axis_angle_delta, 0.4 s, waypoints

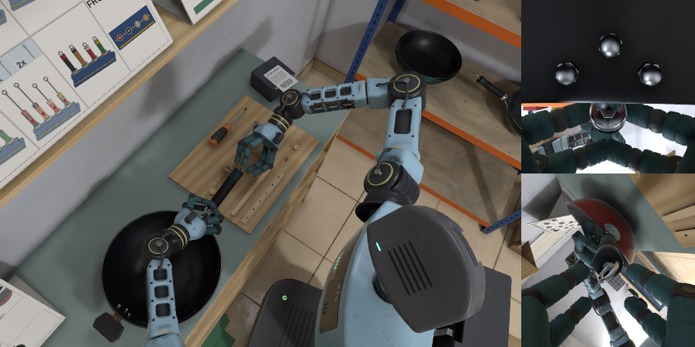R 416 -261 168, 25 92 -31, -71 -4 -71, 34, tips 19 -25 131, 19 25 131, -19 24 131, -19 -24 131. L 465 -136 114, -24 -90 -37, 97 -26 0, 19, tips 19 18 108, 19 -18 107, -19 -4 107, -19 4 106. Base. Camera 275 225 1090, 9 -46 -88, -93 -36 9

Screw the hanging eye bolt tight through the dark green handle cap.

right position: -0.5 -0.5 -1.7; rotation: -0.25 -0.92 0.31 60.5; gripper: 3.3; thumb: 0.0 0.0 0.0; index: 0.0 0.1 0.0; middle: 0.0 0.0 0.0; ring: 0.0 0.0 0.0
left position: 0.0 0.0 0.0; rotation: 0.95 -0.05 -0.31 0.1; gripper: 0.4; thumb: 0.0 -1.7 -1.3; index: 0.0 2.5 -2.7; middle: 0.0 2.1 -2.3; ring: 0.0 -2.0 -2.3
base: 0.0 0.0 0.0
